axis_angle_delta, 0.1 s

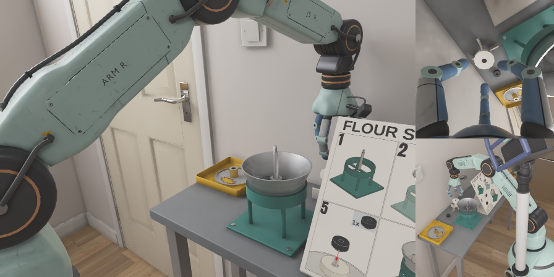R 618 -11 150, 1 0 -100, -69 72 0, 58, tips 0 -42 146, 30 17 145, -30 17 145. Base. Camera 3 -443 457, 50 80 -34, 83 -56 -9

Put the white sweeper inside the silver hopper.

position: 0.0 0.0 -0.1; gripper: 6.5; thumb: 0.0 0.2 0.0; index: 0.5 0.3 0.2; middle: -0.5 0.3 0.1
base: 0.0 0.0 0.0
